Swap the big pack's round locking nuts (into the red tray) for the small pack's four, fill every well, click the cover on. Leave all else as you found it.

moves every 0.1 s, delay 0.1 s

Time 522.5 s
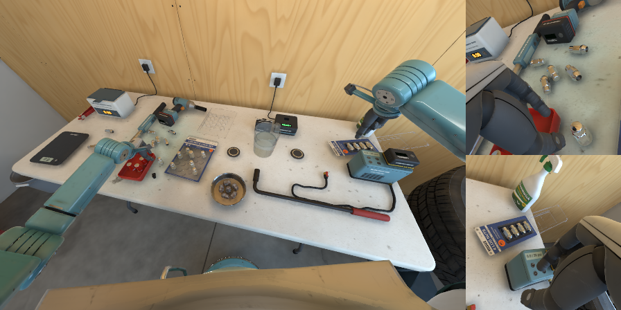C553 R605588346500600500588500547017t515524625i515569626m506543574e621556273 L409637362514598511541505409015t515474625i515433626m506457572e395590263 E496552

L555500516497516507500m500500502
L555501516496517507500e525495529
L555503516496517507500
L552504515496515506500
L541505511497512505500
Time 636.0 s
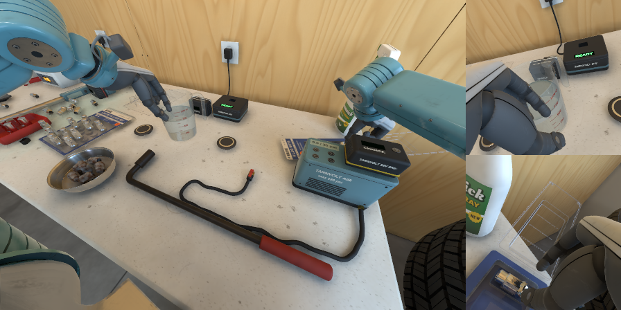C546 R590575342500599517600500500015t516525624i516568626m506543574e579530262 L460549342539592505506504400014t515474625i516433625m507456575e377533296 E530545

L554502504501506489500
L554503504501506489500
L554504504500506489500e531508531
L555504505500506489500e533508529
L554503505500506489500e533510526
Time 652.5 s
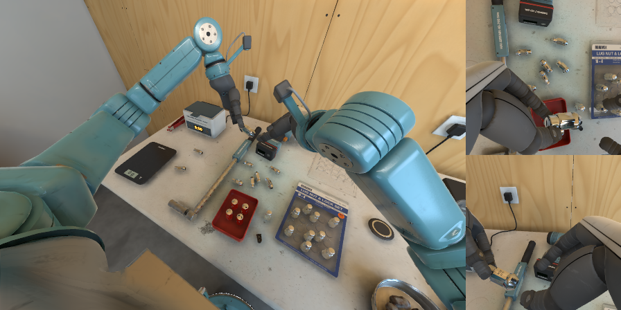C546 R518557331444571543561500580020t515523625i515571626m507544574e579568261 L502560342529548417487416447003t515466624i516441625m507455562e430549334 E530545

B499518501
B499513501
B499508501
hold
hold
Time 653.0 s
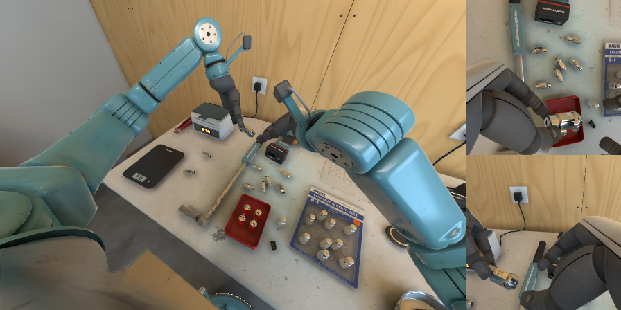C546 R518557331444571543561500580020t515523625i515571626m507544574e580568261 L502560342529548417487416447003t515466624i516441625m507455562e431549333 E530545

hold
hold
hold
hold
hold
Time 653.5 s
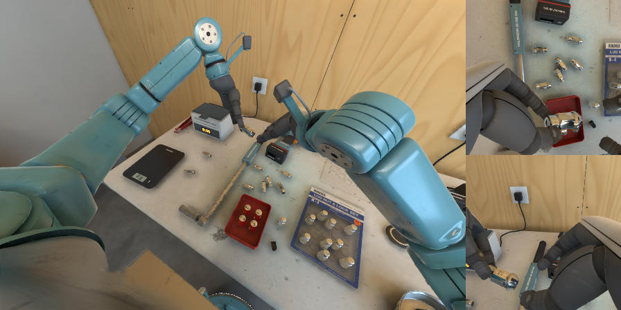C546 R518557331443571543561500580020t515523625i515571626m507544574e580568261 L502560342529548417487416447003t515466624i516441625m507455562e431549333 E530545

E490499
E465497
E436494
E418493
E420493
E444495
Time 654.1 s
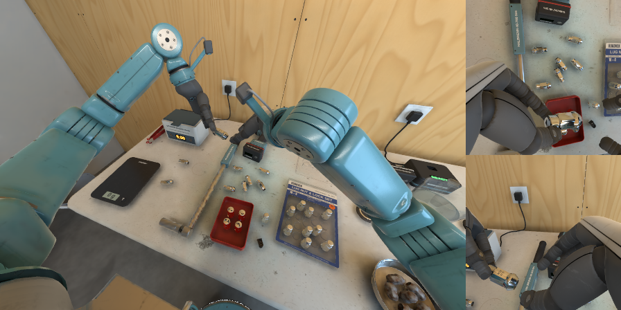C544 R491558332434571526537500593020t515523625i515571626m507544574e570569282 L472561340550548428501416445003t515466624i516441625m507455562e406550312 E514544

hold
hold
hold
hold
hold
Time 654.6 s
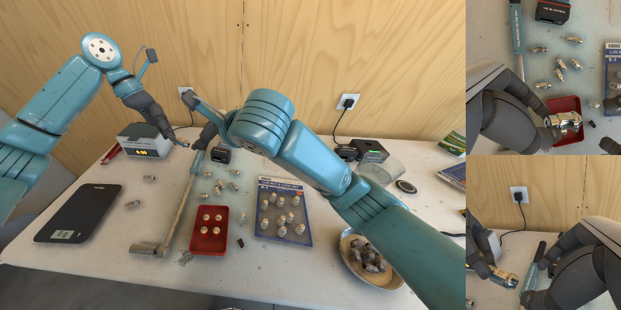C544 R476558330431571516523500597020t515523625i515571626m507544574e561569292 L457561335560548436509416446003t515466624i516441625m507455562e396550297 E506543

hold
R513504502t500502500i500498500e519496500 L508503498504504501500e501497501
R527508505e535497497 L517507497508508503500e503493503
R542511508e541507489 L524510496510511505500e505490504
R549514510e542517481 L527512495512513505500e508492506
R552516511 L528513494513514505500e512497507
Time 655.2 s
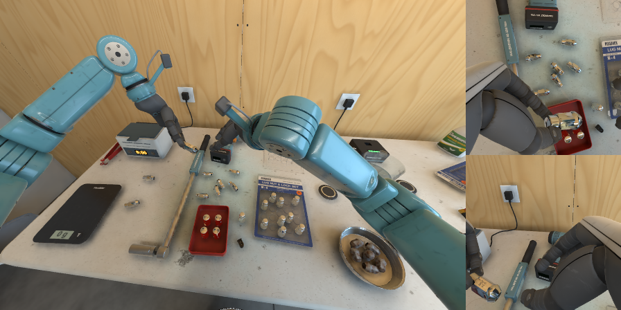C544 R492563333431571516523500597017t515524625i515569626m507544574e578571287 L465565333546560435505425434003t515466624i516441625m507455562e398547299 E506543

R553516511 L528513494513514505500
R554515510 L528512494513514505500
R553515510 L528513493513514505500
R553515511 L528513493513514505500
R553516511 L528513493513514505500
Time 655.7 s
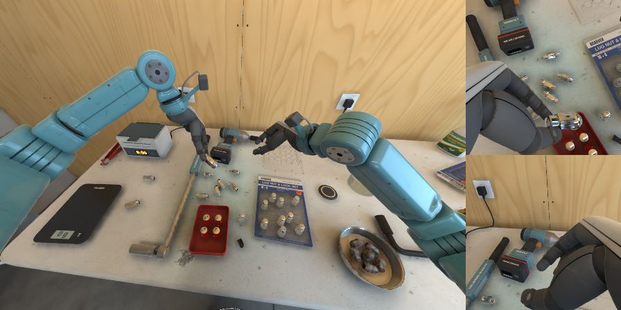C544 R521571339431571516523500597017t515525625i515569626m507544574e600576272 L480574330523579443491443418003t515466624i516441625m507455562e407548304 E506543

R553516511 L528513493513514505500
R553515510 L528513493513514505500
R553515510 L528513493513513505500
R551515510e522490476 L528513492512513505500
R544513509 L527514492512514505500
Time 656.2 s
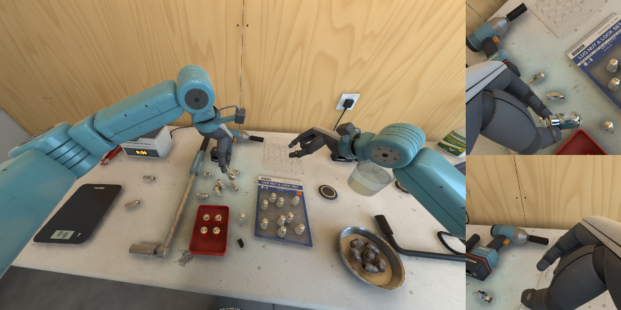C544 R549579345431571516523500597017t515525625i515569626m507544574e615573256 L494581327501592460474462411003t515466624i516441625m507455562e418549308 E506543

R533510507 L527514493513514505500
R518505504 L527514493513514505500e523499504
L528514492513514505500e524497504
L527514492513514505500
R500500500 L527514492513514505500
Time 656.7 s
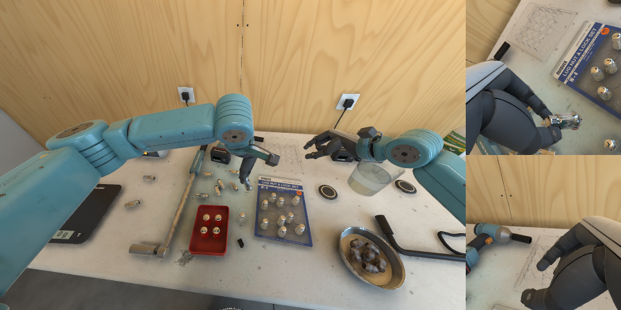C544 R558582346431571516523501597017t515525625i515569626m507544574e618571253 L507588324486597483455478413003t515466624i516441625m507455562e429548309 E506543

L527514492513514505500
L527514491513514505500
L527515492513514505500
L526515492513514505500
L526515492512514505500
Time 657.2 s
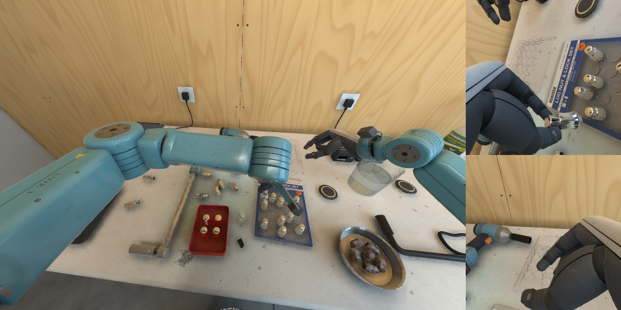C544 R558582346431571516523500597017t515525625i515569626m507544574e618571253 L521596321475596512435492424003t515466624i516441625m507455562e443549310 E506543

L526515491512514505500e525509494
L526515492513514505500e524517492
L526515492513514504500e522523490
L523514493511512504500e518522490
L518511494509510503500e514518491
